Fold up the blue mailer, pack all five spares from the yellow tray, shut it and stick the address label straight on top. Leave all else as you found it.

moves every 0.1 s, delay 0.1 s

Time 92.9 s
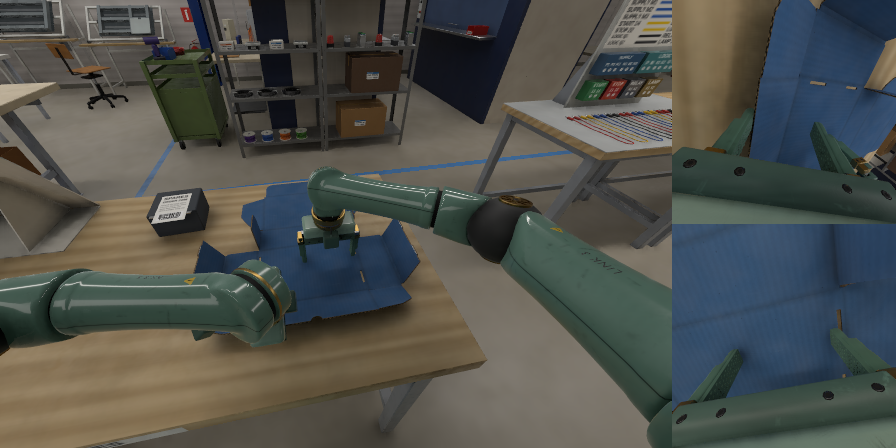C543 R495626355498600509598500518110e558564314 L470617315492588546484453587070e403565282 E489542

L496484520495500498500
L495489523490501495494
L495496524487501492500
L495502523485501491493
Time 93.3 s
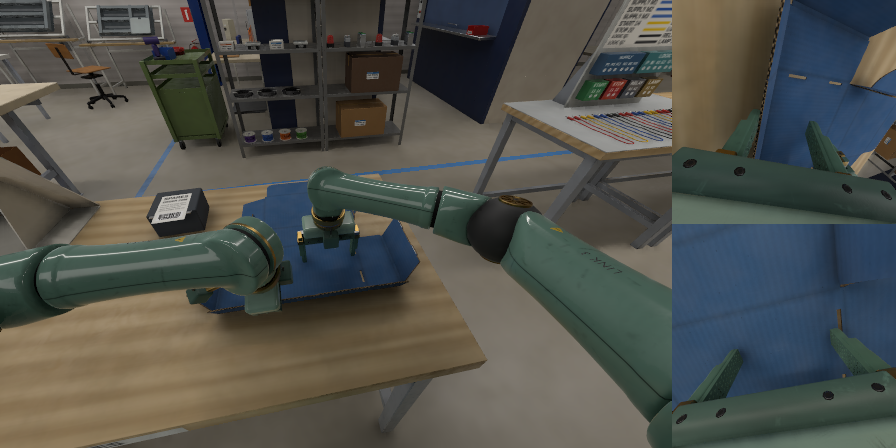C543 R495626355498600509599500517110e558564314 L468610323496592539484461591057e401561283 E489542

L496507522485502491500
L496511521486502492489
L495518525491502492500
L495521526497502494510
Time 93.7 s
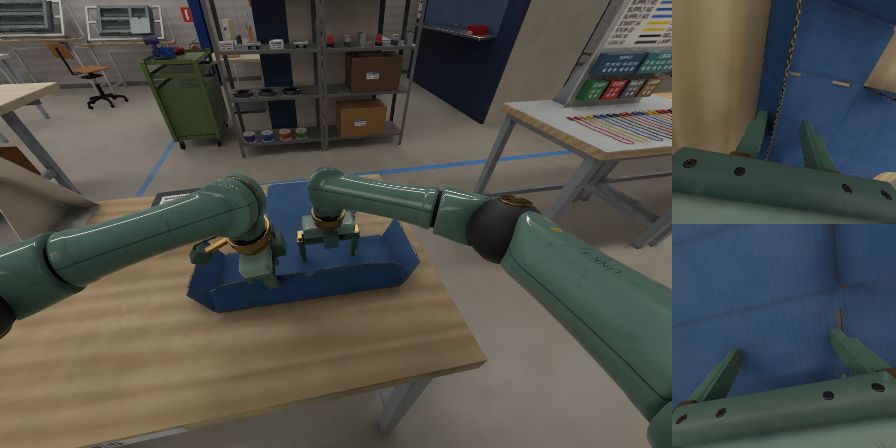C543 R495626355498600509599500517110e558564314 L467612332509598516482486597040e402563283 E489542

L498506507501501499500
L501487486504500505511
L502484480509499508500
R501506499 L502487484513499508505
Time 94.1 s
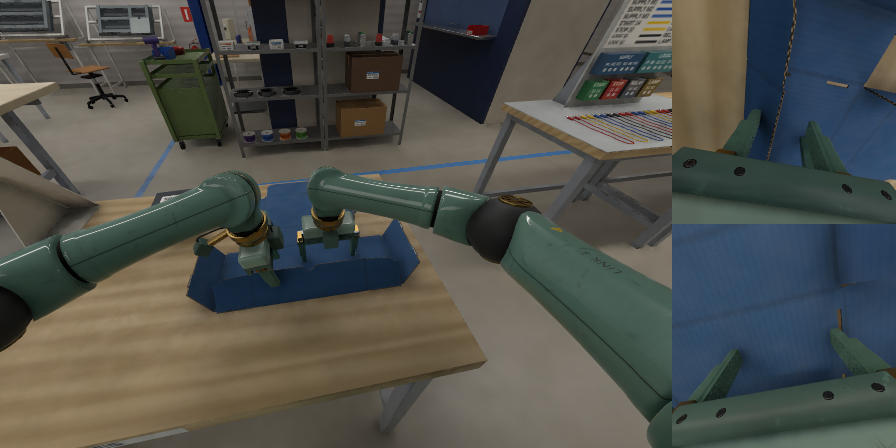C543 R495626355498600509599500517110e558564314 L466613335511598514484488598057e403564283 E489542

L502491485515499508500
L502494485514499507500
L502496491509499504500
hold
